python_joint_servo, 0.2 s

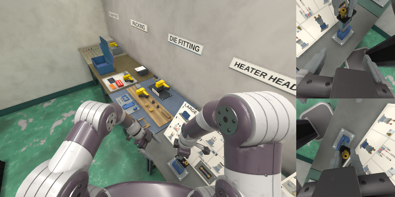R joints -6 -1 28 133 3 19 -72, 287 -160 171, 1 2 -100, 97 -25 1, 26. L joints -14 5 63 85 57 54 -147, 317 -32 151, -29 -63 -72, -91 42 0, 94. Torso joints 730. Base. Camera 24 1 811, 73 1 -69, 1 -100 0
right.servo_j([-0.111, -0.016, 0.486, 2.327, 0.056, 0.329, -1.256])
right.gripper.move(0.026)
left.servo_j([-0.243, 0.096, 1.097, 1.475, 0.997, 0.950, -2.558])
left.gripper.move(0.094)
torso.move(0.730)
base.move(0.000, 0.000, 0.000)

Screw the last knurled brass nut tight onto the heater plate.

right.servo_j([-0.113, -0.023, 0.501, 2.318, 0.049, 0.331, -1.718])
